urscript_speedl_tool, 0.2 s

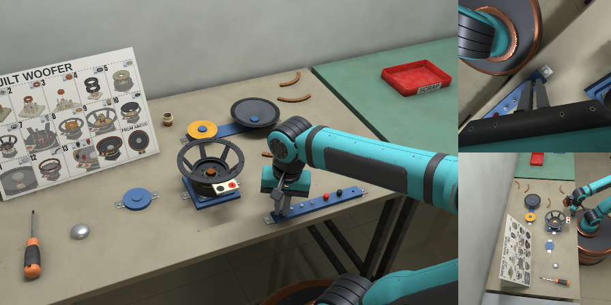R 153 871 783, 0 100 0, -99 0 13, 8. Camera 901, 2 66 75, 100 -3 0

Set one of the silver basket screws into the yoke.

speedl(in_tool([-0.001, 0.000, -0.039, 0.00, 0.00, 0.00]), a=5)
rq_move(255)
